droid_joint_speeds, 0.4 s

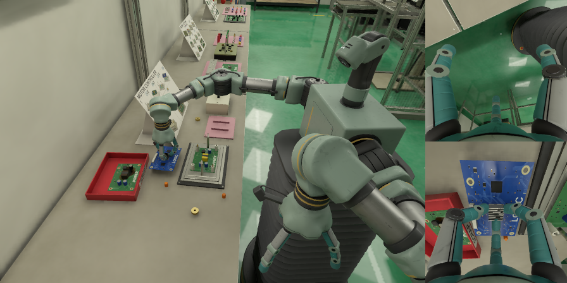R joints 91 23 -102 58 -112 95 45, 638 -208 55, 0 0 -100, -77 64 0, 26, tips 0 -23 146, 18 12 146, -16 9 145. L joints 149 77 -113 122 -119 147 -101, 299 397 311, 0 0 -100, 0 -100 0, 142, tips 0 82 147, 71 -41 147, -71 -41 147. Torso joints 357. Base. Camera 492 703 823, -5 -79 -61, -100 5 1

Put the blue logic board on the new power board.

[0.31, 0.30, 0.01, 0.76, -0.02, 0.21, 0.35, 0.93, 0.000, 0.014, -0.007, -0.012, -0.014, -0.012, 0.015, -0.008, -0.010, 0.00, 0.00, 0.00, 0.00, 0.00, 0.00, 0.00, 0.00, 0.000, 0.000, 0.000, 0.000, 0.000, 0.000, 0.000, 0.000, 0.000, 0.000, 0.000, 0.000, 0.000]
